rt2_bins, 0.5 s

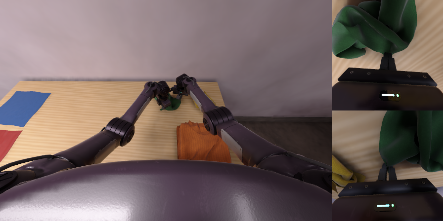R 677 -109 814, 17 -4 -98, 21 98 0, 6. L 576 19 814, 0 0 -100, -83 -55 -1, 1. Base. Head 0 58. Camera 125 0 1503, 53 0 -85, 0 -100 0

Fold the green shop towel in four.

0 128 129 128 128 128 128 244 128 128 128 128 128 128 243 128 128 128 128 128
